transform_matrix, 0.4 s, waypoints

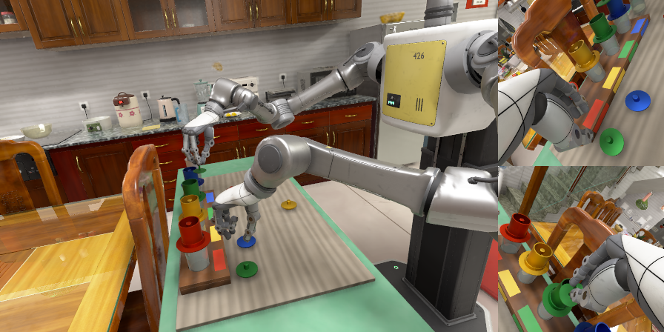R 758 -78 218, 18 11 -98, 85 48 20, 3, tips 17 39 134, 26 56 136, 7 59 135, -11 46 61. L 693 197 122, 6 -3 -100, -81 59 -7, 26, tips 15 -29 134, 26 -72 135, 7 -72 135, -11 -44 71. Base. Camera 732 712 485, -14 -92 -37, -97 20 -11
right matrix: -0.493 0.852 0.176 0.758 0.870 0.482 0.105 -0.078 0.005 0.205 -0.979 0.218; gripper: 0.003; thumb: 0.017 0.039 0.134; index: 0.026 0.056 0.136; middle: 0.007 0.059 0.135; ring: -0.011 0.046 0.061
left matrix: -0.589 -0.806 0.058 0.693 -0.808 0.588 -0.035 0.197 -0.006 -0.068 -0.998 0.122; gripper: 0.026; thumb: 0.015 -0.029 0.134; index: 0.026 -0.072 0.135; middle: 0.007 -0.072 0.135; ring: -0.011 -0.044 0.071
base: 0.000 0.000 0.000

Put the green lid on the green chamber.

right matrix: -0.470 0.857 0.210 0.793 0.883 0.457 0.109 -0.066 -0.003 0.237 -0.972 0.208; gripper: 0.000; thumb: 0.016 0.050 0.131; index: 0.025 0.053 0.134; middle: 0.007 0.055 0.134; ring: -0.011 0.046 0.060
left matrix: -0.629 -0.776 0.049 0.686 -0.777 0.628 -0.039 0.201 0.000 -0.063 -0.998 0.071; ring: -0.011 -0.044 0.072
base: 0.000 0.001 0.001
